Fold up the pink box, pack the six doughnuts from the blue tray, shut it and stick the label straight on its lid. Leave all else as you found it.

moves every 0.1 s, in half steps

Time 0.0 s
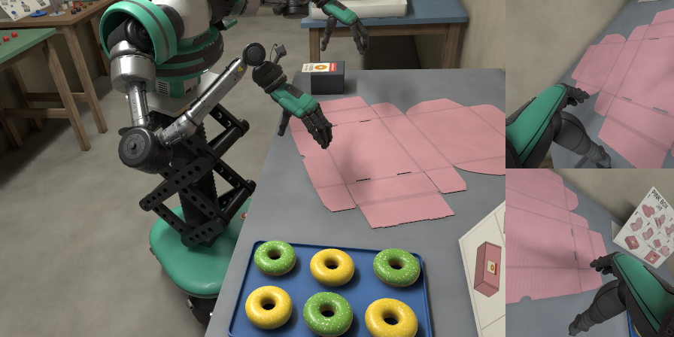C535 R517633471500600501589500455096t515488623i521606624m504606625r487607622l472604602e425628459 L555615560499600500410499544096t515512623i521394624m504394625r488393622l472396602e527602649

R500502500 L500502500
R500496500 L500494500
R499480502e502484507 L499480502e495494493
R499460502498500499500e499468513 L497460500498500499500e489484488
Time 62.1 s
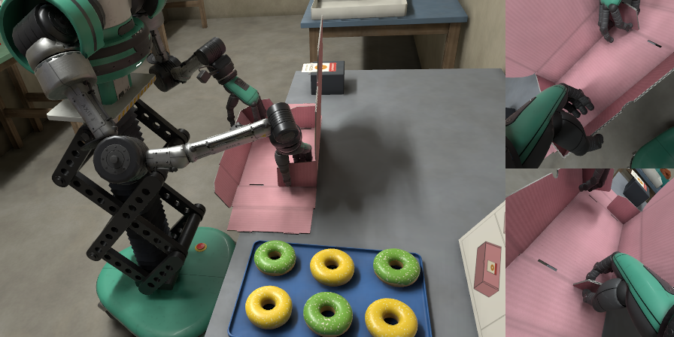C535 R506657461499599489522511597024t515542622i521554621m502608626r488609620l472579609e423615431 L478649519483599505406483528045t515483624i521424625m504423625r488423621l472422610e416631586

hold
hold
L522502487
L544502475e548498481
L556502467t500499500e568492483
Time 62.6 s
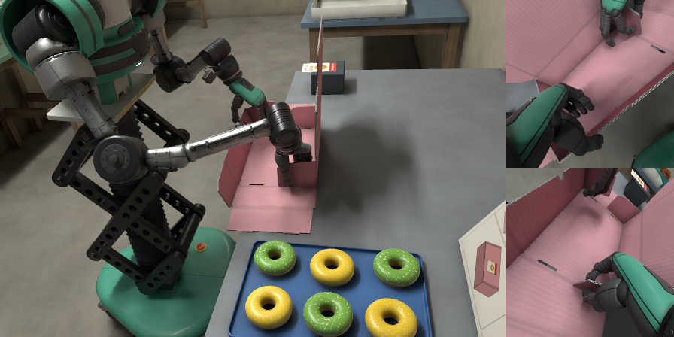C535 R506657461499599489522511597024t515542622i521554621m502608626r488609620l472579609e423615431 L483649516483598505406483528045t515484624i521424625m504423625r488423621l472422610e420631584

L552502471e569488491
L533502481e543492493
L517502493t500498500
Lt500497500
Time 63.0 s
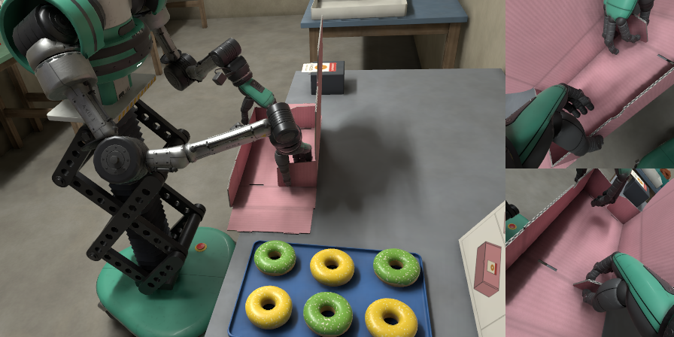C535 R506657461499599489522511597024t515542622i521554621m502608626r488609620l472579609e423615431 L488649513483598505406482528046t515485624i521424625m504423625r488423621l472422610e429630583

L500500503
L487494515t501496500e500496524
L472480529t501496500e495496536
L469462532
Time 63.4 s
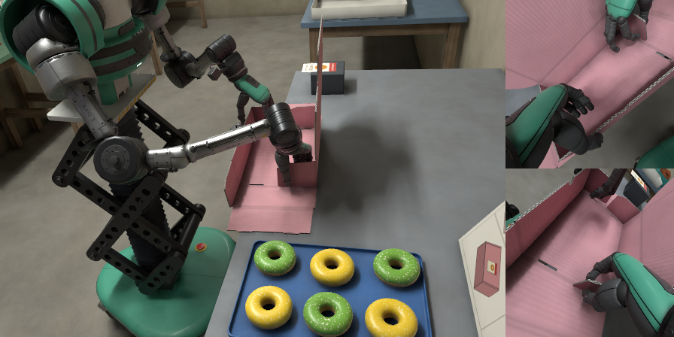C535 R506657461499599489522511597024t515542622i521554621m503608626r488609620l472579609e423615431 L484646517484599504405483528043t515481625i521424625m504423625r488423621l472422610e429629587

L476450527500502500500t500499500
L489448528498514499500t500501500
L501458533497528497500
L507474538493538496500t500502500
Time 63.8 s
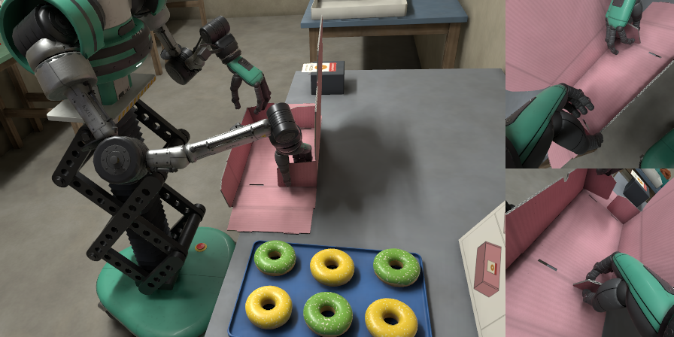C535 R506657461499599489522511597024t515542622i521554621m503608626r488609620l472579609e423615431 L482636523486599504409486540043t515482624i521424625m504423625r488423621l472422610e429628591

L508488539491540495500
L507496541491540495500
L507498541494540495500
L508498539494540495500
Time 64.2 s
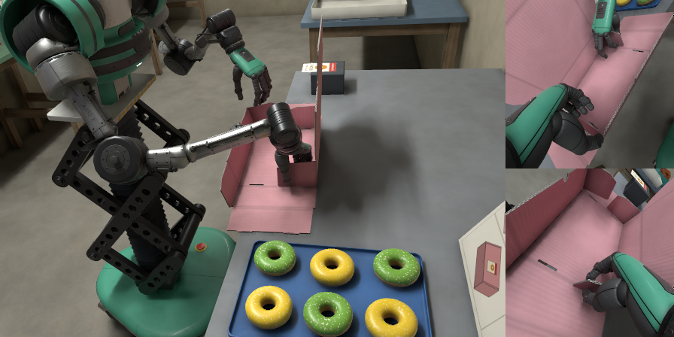C535 R506657461499599489522511597024t515542622i521554621m502608626r488609620l472579609e423615431 L483634531491600502424492564044t515483624i521424625m504423625r488423621l472422610e426625604

L508498539493540496500
L507498541491540495500
L507498541491538495500
L507500541491538495500
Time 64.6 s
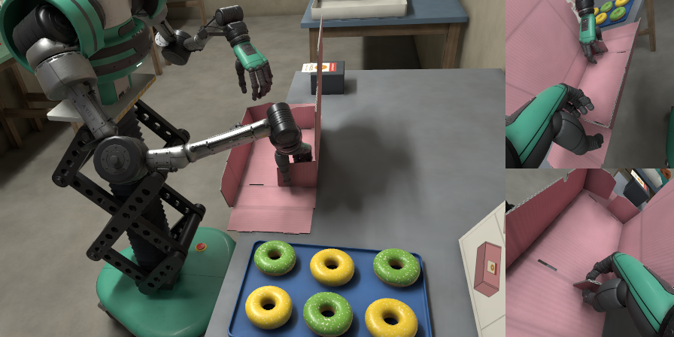C535 R506657461499599489522511597024t515542622i521554621m502608626r488609620l472579609e423615431 L485633539495600498444499583044t515483624i521424625m504423625r488423621l472422610e423620614

L508500539493540496500
L508498539493540496500
L508498539493540496500e494484522
L508500542491540495500
